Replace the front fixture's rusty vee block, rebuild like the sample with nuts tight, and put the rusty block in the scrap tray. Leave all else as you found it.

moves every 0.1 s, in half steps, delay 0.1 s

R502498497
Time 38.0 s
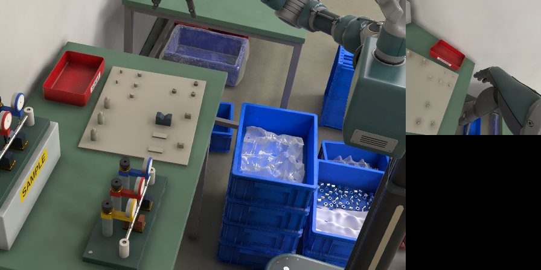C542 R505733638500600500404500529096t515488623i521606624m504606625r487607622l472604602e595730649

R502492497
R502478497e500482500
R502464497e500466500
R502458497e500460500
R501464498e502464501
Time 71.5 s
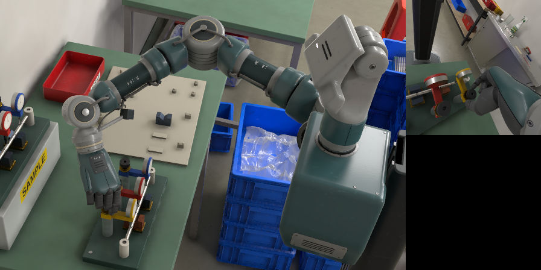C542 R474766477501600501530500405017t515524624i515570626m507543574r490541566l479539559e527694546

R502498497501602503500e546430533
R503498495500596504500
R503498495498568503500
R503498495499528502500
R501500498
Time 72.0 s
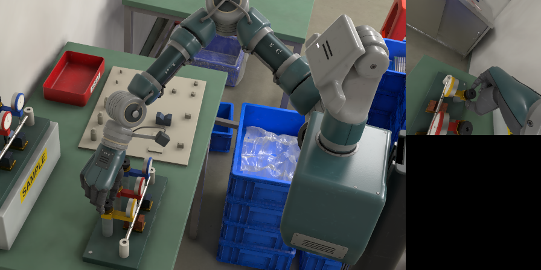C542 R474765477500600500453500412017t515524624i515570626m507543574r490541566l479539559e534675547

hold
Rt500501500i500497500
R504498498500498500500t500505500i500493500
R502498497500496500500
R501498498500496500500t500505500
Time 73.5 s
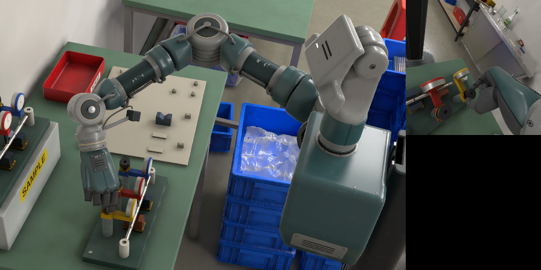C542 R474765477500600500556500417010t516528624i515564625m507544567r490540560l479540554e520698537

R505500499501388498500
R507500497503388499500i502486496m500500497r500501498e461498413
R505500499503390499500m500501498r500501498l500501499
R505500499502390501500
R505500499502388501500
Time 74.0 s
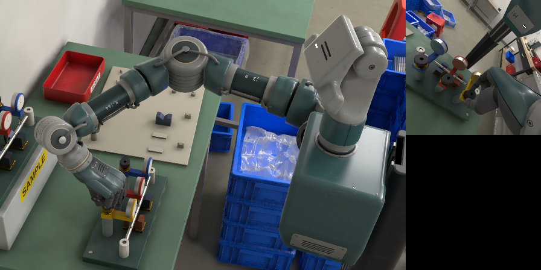C542 R474765477501600499600499506011t516527624i515563625m507544564r490542556l478541551e511697517

R505500499503388502500
R503500499503388502500e497466477
R503498499502388501500t497514497i502489497m499501499r499501500
R503498499502388501500
R503500499502388501500
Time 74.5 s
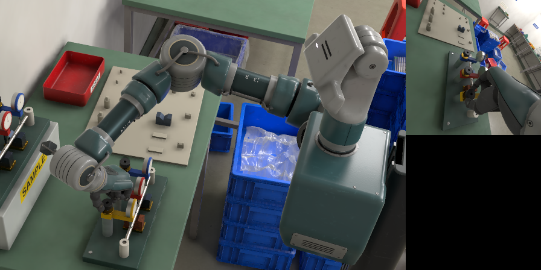C542 R474765477501600499546500589012t517528624i515563625m506545563r490542556l478542551e511689514

R503500499502388501500
R504500500500388500500i502486496
R504500500500388500500
R503500499499388502500e536464560
R503500499499388502500
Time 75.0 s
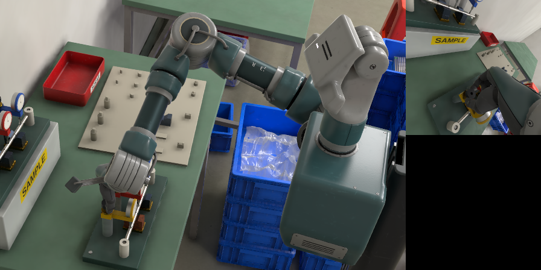C542 R474765477501600500447500585011t516528624i516564626m506546562r489543556l478542551e518680526

R504498498499388502500
R504498498500388500500
R505500499500388500500e556494577
R505500499497388501500
R504498498497420501500
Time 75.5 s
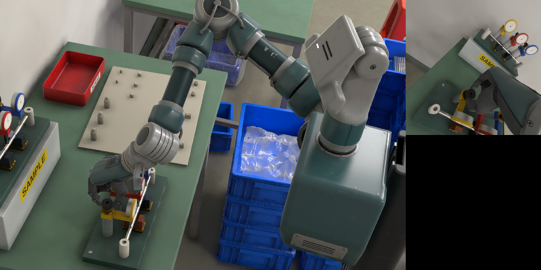C542 R474765477501600501400501499011t515529624i516564626m506546562r489543556l478542551e532676545

R504498498498466503500
R504498498499492502500
hold
hold
R505500499498510499500t499511496i502487496
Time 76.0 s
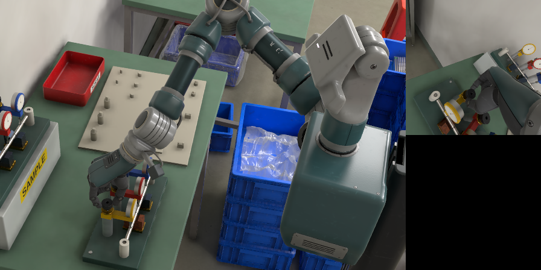C542 R473765477500600501404500474011t515528624i516564626m506546562r489543556l478542551e534676547

R505500499500524500500t500505499i501494499e492500490
R505500499501558498500t500499500i499500500
R504500498501592498500i499501500
R504500498500608500500t500498500i500501499e445504429
R504500498502610501500t500497500i500501499
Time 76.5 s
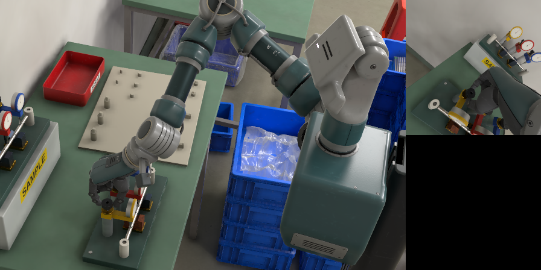C542 R474765478501600500403501525013t515528624i515567626m506546562r489543556l478542551e525677538

R505500496502612501500t500496500i500503500
R503500495501612498500i500504500m500500501
R502500497501610498500t500499500i500502500m500499505r500498504l500498504
R504500498501610498500m500498507r500499504l500499503
R505500496500610500500i500499500m500498508r500499507l501498506
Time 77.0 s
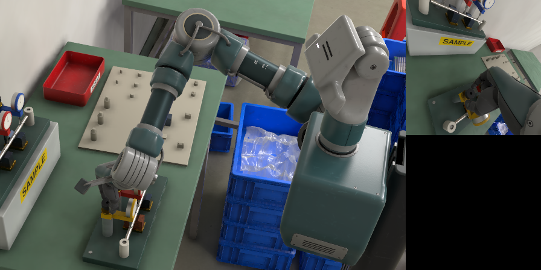C542 R474765478500600500472500596018t515524624i515570626m506545566r490541559l478540553e514684520

R503500495502610501500m500499504r500499505l501499504
R502502497503610499500m500499503r500499505l501499504e485534467
R501500498501610498500m500500502r500500502e491516473
R501500498500610500500m500500502r500500501
R500498496499610502500m500501502e499522506
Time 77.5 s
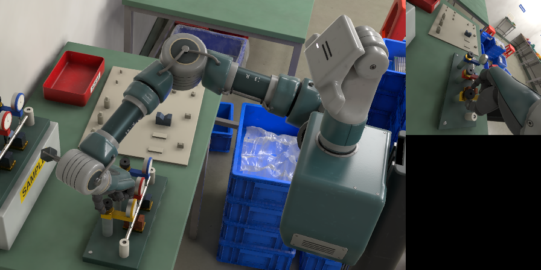C542 R475765477501600500569499572017t515524624i515570626m506543572r490540565l479539559e510692512

R501500498500610500500r500500501
R500500500500610500500
R501500498500610500500
R501500498502610501500
R501498498501608503500
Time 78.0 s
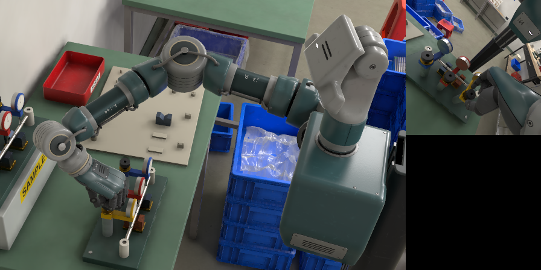C542 R474765476501600501597499477017t515524624i515570626m506543574r490540566l479539559e514697524

R501498498499610502500
R502498501499610502500
R500500500499610502500
R501498498499610502500
R502498497501608503500
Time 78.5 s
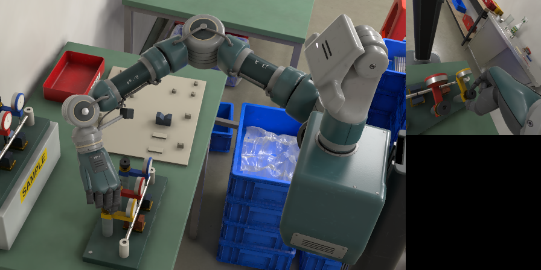C542 R474765477501600501530500405017t515524624i515570626m506543574r490540566l479539559e527693546

R502498497501604503500
R503498495499596502500e531406500
R502498497499566502500
R502498497501528503500
hold
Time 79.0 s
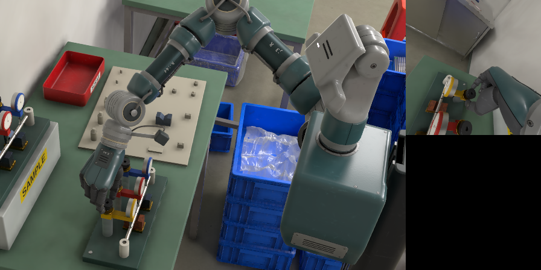C542 R474765477501600500453501412017t515524624i515570626m506543574r490540566l479539559e534674547

R503500499500500500500
Rt500501500i500498500
R502498497500498500500t500505500i500494500
R502498497500496500500
R502500497500494500500t500505500i500494500
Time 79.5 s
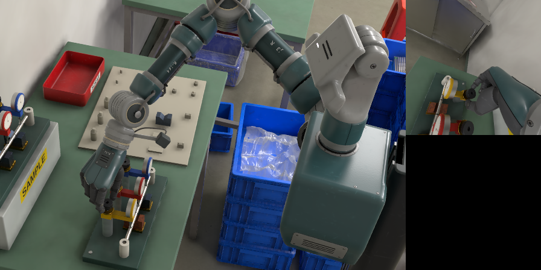C542 R474765477501600500453500412013t515527624i515566626m506543574r490540566l479539559e534675547

R502500497500494500500t500501500i500497499
R503500499500490500500t501505499i501492498r500500499
R503500499500486500500t501510497i502488496m500500497r500500497l500500498
R502500497502456501500t501513496i502485495l501500497
R502502497502418501500m500500497r500500497
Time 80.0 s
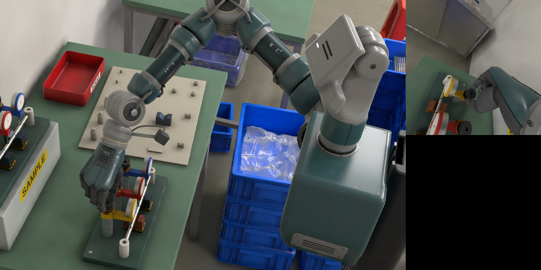C542 R474765477501600500464500407010t516529624i515565626m506543572r490540564l479539558e534682550

R504500498500396500500i502486496m500500497r500500497l501501497
R504500498500390500500m500500497r500500497
R505500496501390498500t500511497m500500497r500500497l500500498
R505500496501390498500m500500497r500501497l500500498
R507500497501388498500
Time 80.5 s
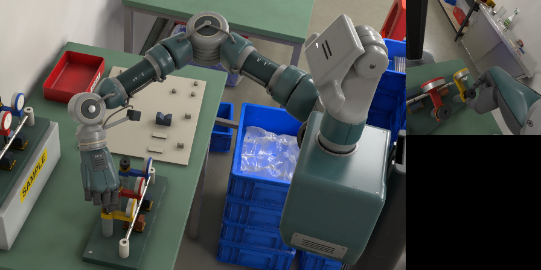C542 R474765477500600500556500417010t515528624i515564625m506544568r490540560l479539554e520697537

R505500499502388501500i502487496m500500497r500501497l500501498
R505500499502390501500
R505500499503390499500
R505500499503388499500i502489497m500501498r500501499l500501499e478486433
R505500499502388501500
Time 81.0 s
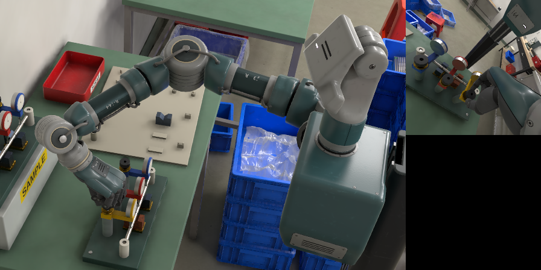C542 R474765477500600499600500506011t516527624i515563625m506544564r490541557l478541552e511697517

R505500499502388501500
R504500500503390502500
R503500499502390501500
R503500499502388501500t498514496r500501499
R503500499502388501500e513458517
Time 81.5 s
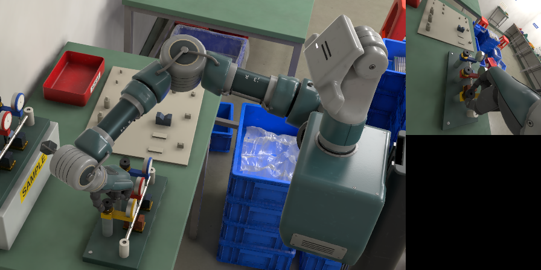C542 R474765477501600499546500589011t517527624i516563625m506545563r490542556l478541551e511689514

R503500499502388501500
R503500499499388502500
R503498499499388502500
R503498499499388502500t498512497i502486496
R503500499500388500500e543470571
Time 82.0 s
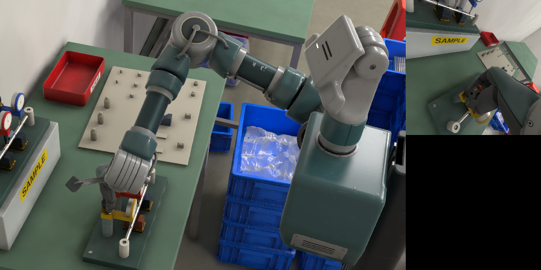C542 R474765477501600500448500585011t515529624i516564626m506545563r490543556l478541551e518680526

R503500499500388500500
R504498498499388502500
R505500499497388501500
R505500499497388501500t502513497e557490568
R505494499499420502500
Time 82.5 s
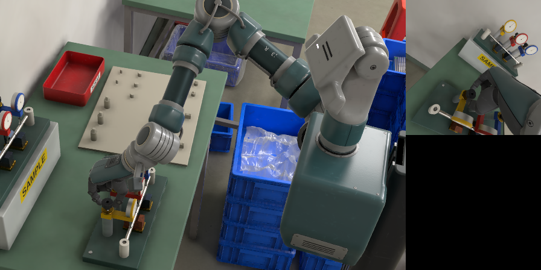C542 R474765477501600501400501499011t514529624i516564626m506545563r490543556l478541551e532676545

R504490498499466502500
R505484496
R505478496
R504482498
R504492498
